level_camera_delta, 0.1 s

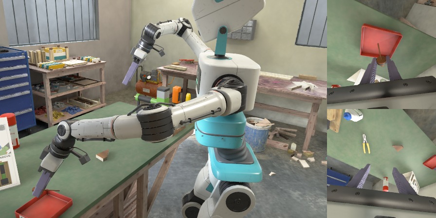R -159 318 1242, -44 90 3, -7 -1 -100, 75. L -388 584 741, -46 89 1, -2 0 -100, 31. Base. Camera 1429, 2 35 94, 100 -5 0

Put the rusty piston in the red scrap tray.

R500500500 L492518504500500501469 B500500500
